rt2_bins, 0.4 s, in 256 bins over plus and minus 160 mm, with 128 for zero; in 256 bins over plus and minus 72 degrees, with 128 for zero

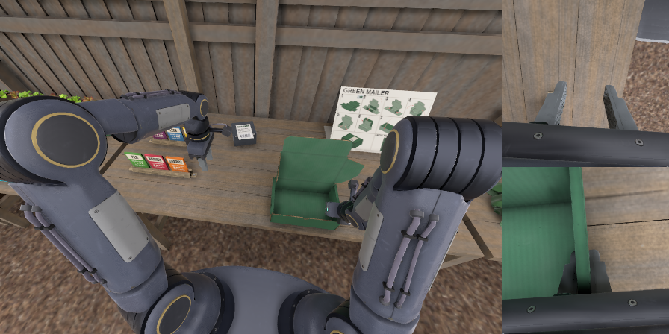R 426 -258 44, 51 0 -86, 1 -100 0, 9. L 458 222 207, 0 0 -100, -100 0 0, 44. Base. Head 8 50. Camera 49 9 701, 64 9 -77, 14 -99 0

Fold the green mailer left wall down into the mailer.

0 128 128 128 128 128 128 255 128 128 128 128 128 128 154 153 218 128 128 128
